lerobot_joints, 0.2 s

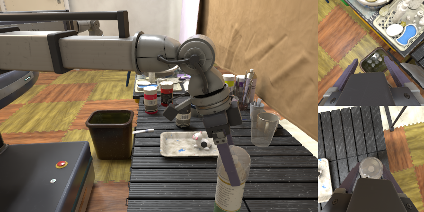R joints 18 128 128 0 -69 1, 755 -395 570, 33 -11 -94, -31 -95 0, 61. L joints 50 4 10 0 -70 0, 368 550 569, 22 26 -94, 77 -64 0, 80. Torso joints 304. Camera 591 -752 871, 4 91 -41, 100 -6 -2
{"right_j1.pos": 17.7, "right_j2.pos": 128.1, "right_j3.pos": 128.1, "right_j4.pos": -0.2, "right_j5.pos": -69.5, "right_j6.pos": 0.6, "right_grip.pos": 76, "left_j1.pos": 50.1, "left_j2.pos": 4.2, "left_j3.pos": 9.8, "left_j4.pos": 0.0, "left_j5.pos": -69.9, "left_j6.pos": -0.2, "left_grip.pos": 100, "t1.pos": 303.9}

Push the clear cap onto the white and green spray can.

{"right_j1.pos": 17.7, "right_j2.pos": 127.9, "right_j3.pos": 127.8, "right_j4.pos": -0.2, "right_j5.pos": -69.4, "right_j6.pos": 0.6, "right_grip.pos": 69, "left_j1.pos": 50.0, "left_j2.pos": 4.4, "left_j3.pos": 9.9, "left_j4.pos": 0.0, "left_j5.pos": -69.9, "left_j6.pos": -0.1, "left_grip.pos": 100, "t1.pos": 299.6}
